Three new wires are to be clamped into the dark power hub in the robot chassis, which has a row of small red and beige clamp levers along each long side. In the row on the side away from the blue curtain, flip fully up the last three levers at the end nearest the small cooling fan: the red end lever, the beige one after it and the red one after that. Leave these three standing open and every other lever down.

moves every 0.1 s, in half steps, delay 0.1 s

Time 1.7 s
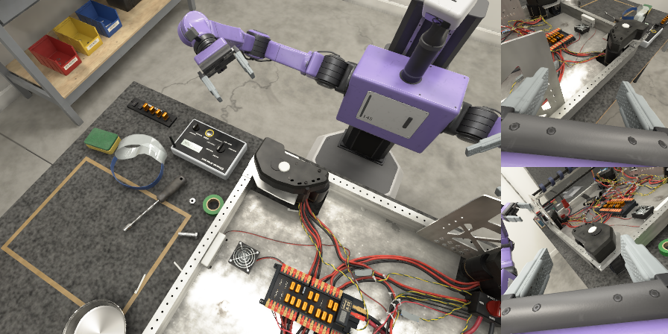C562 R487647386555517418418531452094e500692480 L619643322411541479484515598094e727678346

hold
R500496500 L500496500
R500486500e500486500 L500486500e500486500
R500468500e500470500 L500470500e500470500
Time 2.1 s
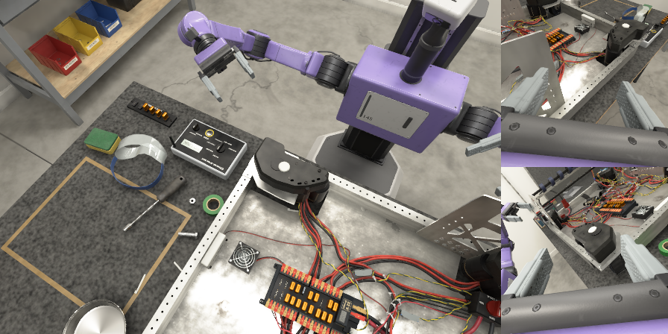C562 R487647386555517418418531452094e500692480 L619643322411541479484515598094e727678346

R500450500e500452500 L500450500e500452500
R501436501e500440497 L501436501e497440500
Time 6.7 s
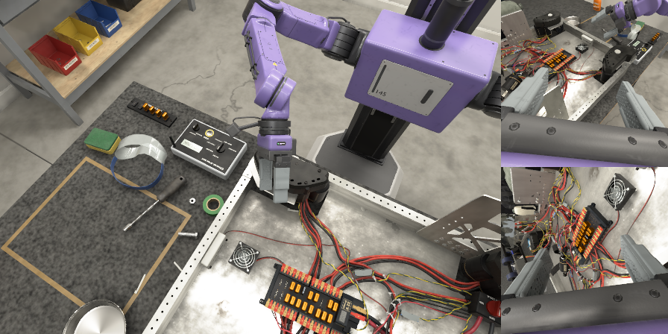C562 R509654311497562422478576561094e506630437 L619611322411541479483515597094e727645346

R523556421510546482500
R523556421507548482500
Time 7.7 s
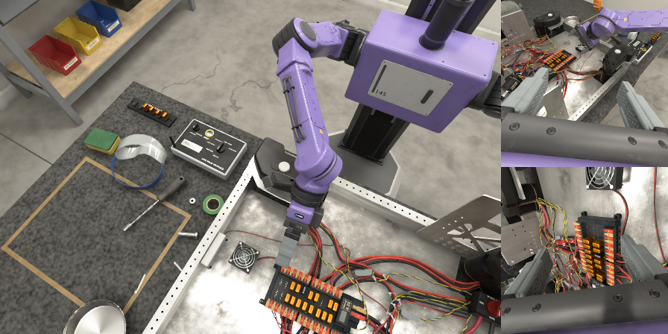C562 R516673286473572436528569566094e525630405 L619611322411541479483515598094e727645346

R500502497500502500500
R500500500
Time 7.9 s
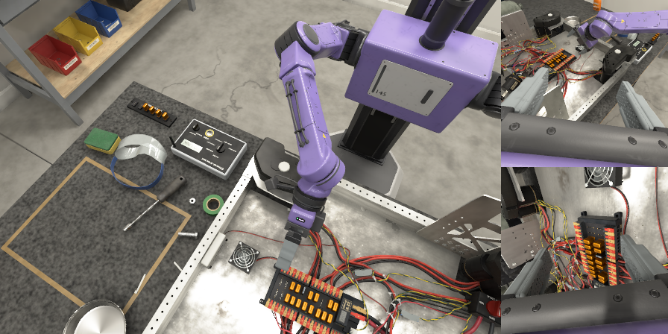C562 R517674285471572437529570566094e526630404 L619611322411541479484515598094e727645346

hold
hold
R492512492
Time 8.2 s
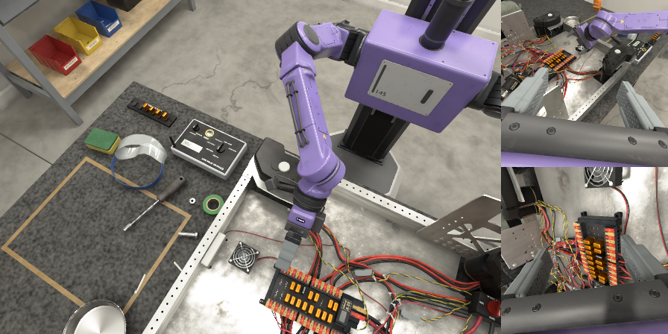C562 R517674285471572437530569566094e526630404 L619611322411541479484515598094e727645346

R482526484
R475542475
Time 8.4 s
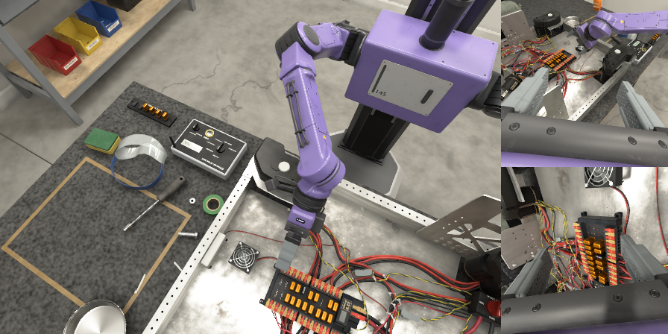C562 R516675284471572437530569566094e526631403 L619611322411541479484515598094e727645346

R473548473
R477548475
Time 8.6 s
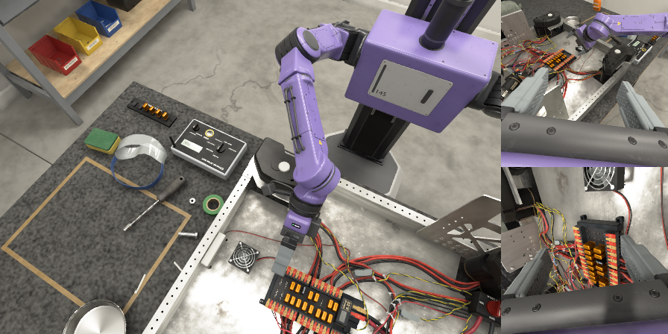C562 R514678283471572437530569566094e526633402 L619611322411541479484515598094e727645346

R483546480
R490540484
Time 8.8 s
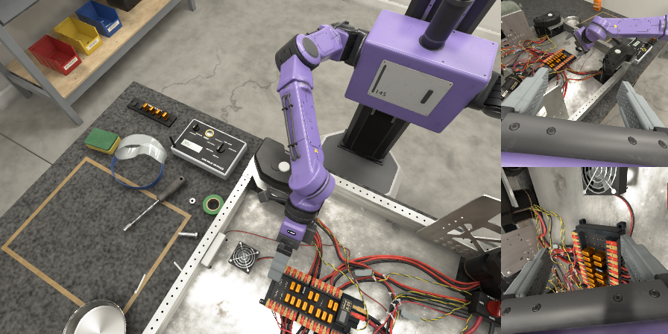C562 R512682281471572437530569566094e526636400 L619611322411541479484515598094e727645346

R493532487
R494522486
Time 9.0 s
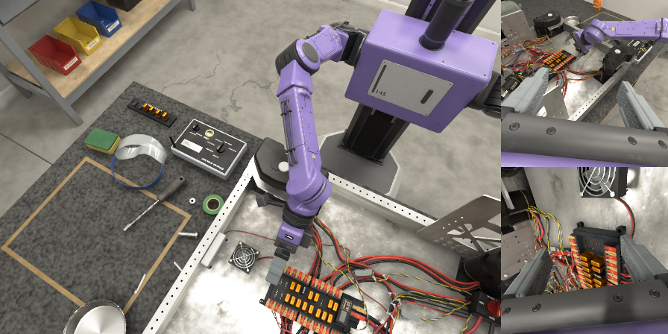C562 R512685279471572437530569566094e527638398 L619611322411541479484515598094e727645346

R493510484
R493500487
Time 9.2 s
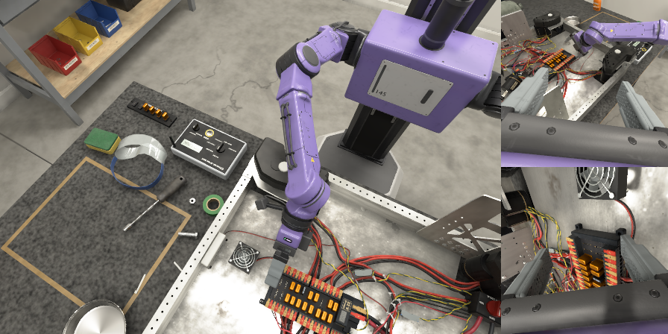C562 R511687278471572437530569566094e527640397 L619611322411541479484515598094e727645346

R496488493
R499482496
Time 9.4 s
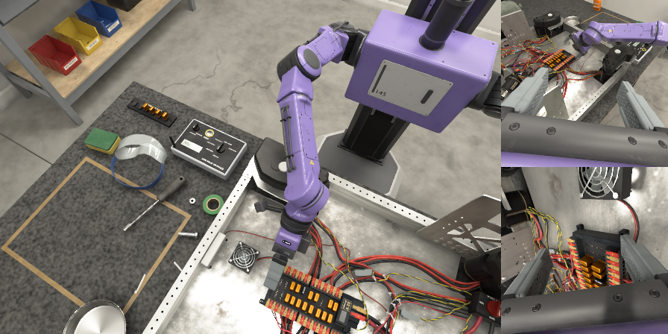C562 R510687277471572437530569566094e528641396 L619611322411541479484515598094e727645346

R500478497
R497476494
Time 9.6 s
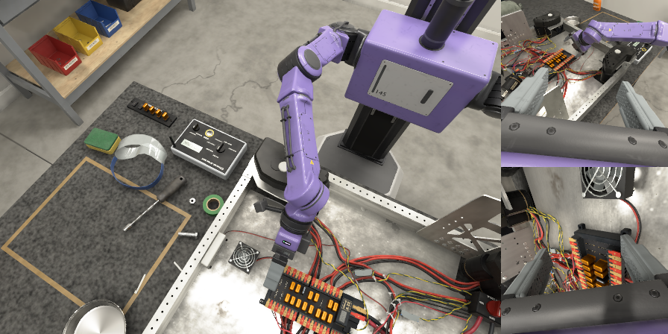C562 R510686277471572437530569566094e528641396 L619611322411541479484515598094e727645346

R497472492
R494474489
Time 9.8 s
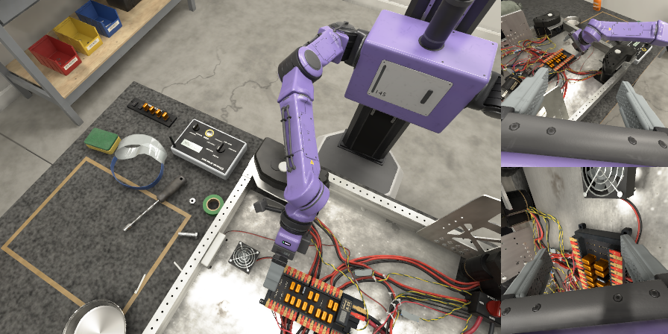C562 R510684277472572437529569566094e529641395 L618611322411541479484515598094e727645346

R494484489
hold
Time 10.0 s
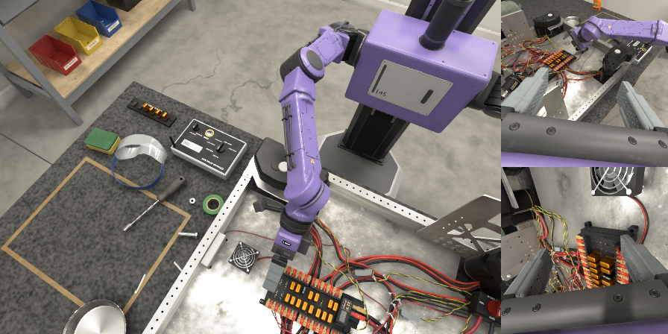C562 R510682276471572437529569566094e530642394 L619611322411541479484515598094e727645346

hold
hold
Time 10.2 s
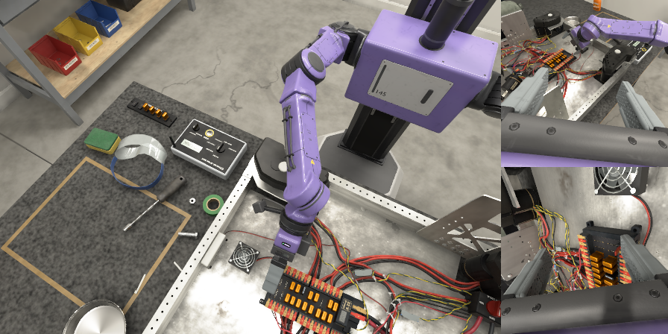C562 R510682275471572437530569566094e530642394 L619611322411541479484515598094e727645346

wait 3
R507500507
R513504516
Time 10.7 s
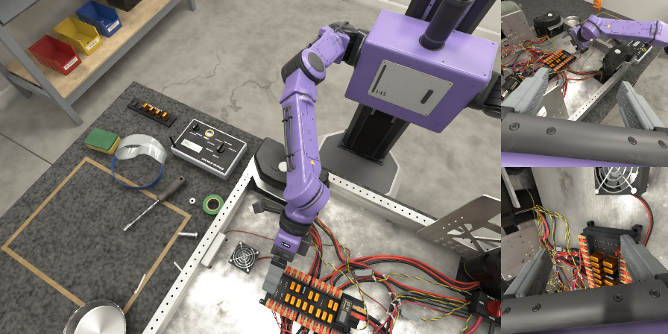C562 R510682275471572437530569566094e530642394 L619611322411541479484515598094e727645346

R518512521
R518522521
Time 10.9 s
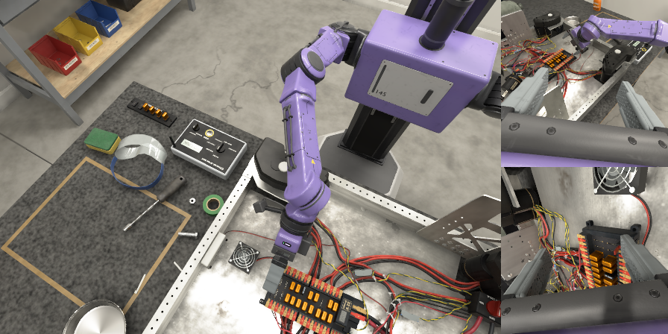C562 R510682276471572437529570566094e530641394 L619611322411541479484515598094e727645346

R513526513
R507526501
